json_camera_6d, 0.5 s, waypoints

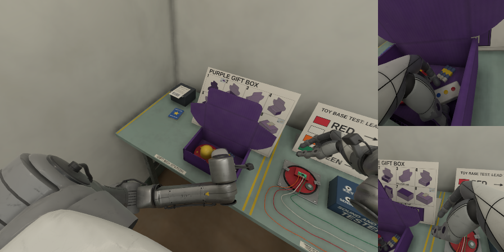R 350 71 517, -44 31 84, 63 -56 54, 10, tips 15 32 135, 16 69 135, 7 47 80, -10 44 71. L 160 178 733, 27 65 71, 10 71 -69, 27, tips 15 -20 122, 17 -80 124, 7 -47 74, -11 -45 66. Base. Head 33 46. Camera 660, 0 -70 -72
{"right": {"position": [0.350, 0.071, 0.517], "rotation": [-0.636, -0.770, -0.049, 0.631, -0.556, 0.540], "gripper": 0.010, "thumb": [0.015, 0.032, 0.135], "index": [0.016, 0.069, 0.135], "middle": [0.007, 0.047, 0.080], "ring": [-0.010, 0.044, 0.071]}, "left": {"position": [0.160, 0.178, 0.733], "rotation": [0.956, -0.263, -0.127, 0.105, 0.714, -0.692], "gripper": 0.027, "thumb": [0.015, -0.020, 0.122], "index": [0.017, -0.080, 0.124], "middle": [0.007, -0.047, 0.074], "ring": [-0.011, -0.045, 0.066]}, "base": [0.000, 0.000, 0.000], "head": [0.575, 0.796]}

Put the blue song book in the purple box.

{"right": {"position": [0.349, 0.071, 0.518], "rotation": [-0.637, -0.770, -0.048, 0.631, -0.556, 0.541], "gripper": 0.011, "thumb": [0.015, 0.031, 0.135], "index": [0.016, 0.070, 0.136], "middle": [0.006, 0.047, 0.079], "ring": [-0.010, 0.043, 0.071]}, "left": {"position": [0.159, 0.175, 0.730], "rotation": [0.957, -0.263, -0.127, 0.104, 0.714, -0.692], "gripper": 0.027, "thumb": [0.015, -0.021, 0.122], "index": [0.017, -0.080, 0.124], "middle": [0.007, -0.047, 0.079], "ring": [-0.011, -0.043, 0.071]}, "base": [0.000, 0.000, 0.000], "head": [0.575, 0.796]}
